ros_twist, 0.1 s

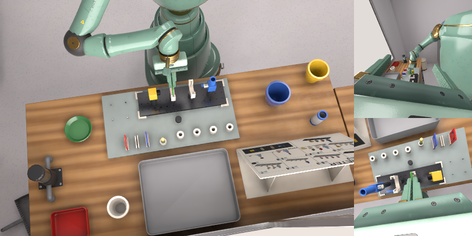R 373 -277 192, 36 -16 -92, -40 -92 0, 3. L 381 103 523, -26 -96 -7, -87 26 -42, 110. Base. Camera 794 -536 1367, -25 17 -96, 54 84 1

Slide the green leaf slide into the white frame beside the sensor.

right_twist: {linear: {x: 0.000, y: -0.002, z: -0.009}, angular: {x: 0.00, y: 0.00, z: 0.00}}
right_gripper: {position: 0.000}
left_twist: {linear: {x: 0.000, y: 0.000, z: 0.000}, angular: {x: 0.00, y: 0.00, z: 0.00}}
left_gripper: {position: 0.110}
cmd_vel: {linear: {x: 0.000, y: 0.000}, angular: {z: 0.00}}
